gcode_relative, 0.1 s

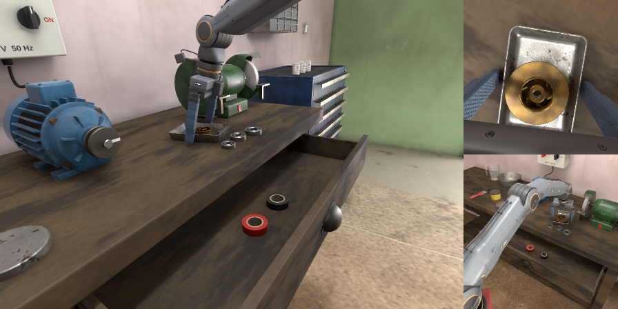R 611 644 179, 11 23 -97, 90 -44 -1, 128. Camera -143 657 409, 91 -13 -39, -16 -99 -5

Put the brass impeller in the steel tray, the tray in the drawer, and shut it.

G91 G1 X0.0 Y0.0 Z0.0 A0.0 B0.0 C0.0 S93.0
